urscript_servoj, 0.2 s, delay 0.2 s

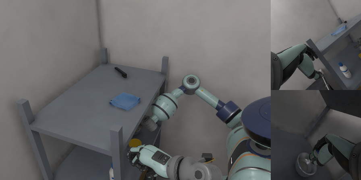R joints 114 26 -126 101 50 -93 120, 645 -235 87, 30 -33 -89, 65 -61 45, 23, tips 15 26 125, 24 64 125, 7 65 125, -10 43 56. L joints 132 77 -75 128 -90 77 -137, 415 272 388, 45 -12 -88, -86 23 -47, 53, tips 15 -13 125, 24 -80 125, 6 -81 125, -10 -40 66. Torso joints 274. Camera 284 659 911, 31 -79 -52, -93 -37 0
servoj([1.9891, 0.4584, -2.1986, 1.7636, 0.8663, -1.6220, 2.1020]) # right
rq_move(194) # right
set_thumb([0.015, 0.026, 0.125]) # right
set_index([0.024, 0.064, 0.125]) # right
set_middle([0.007, 0.065, 0.125]) # right
set_ring([-0.010, 0.043, 0.056]) # right
servoj([2.3074, 1.3469, -1.3040, 2.2408, -1.5624, 1.3513, -2.3884]) # left
rq_move(115) # left
set_thumb([0.015, -0.013, 0.125]) # left
set_index([0.024, -0.080, 0.125]) # left
set_middle([0.006, -0.081, 0.125]) # left
set_ring([-0.010, -0.040, 0.066]) # left
set_torso([0.274])

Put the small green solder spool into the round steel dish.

servoj([1.9815, 0.4544, -2.2051, 1.7536, 0.8521, -1.6204, 2.1158]) # right
rq_move(233) # right
set_thumb([0.016, 0.044, 0.120]) # right
set_index([0.022, 0.056, 0.122]) # right
set_middle([0.006, 0.057, 0.122]) # right
servoj([2.3061, 1.3481, -1.3048, 2.2428, -1.5638, 1.3496, -2.3879]) # left
rq_move(114) # left
set_ring([-0.010, -0.040, 0.065]) # left
set_torso([0.275])
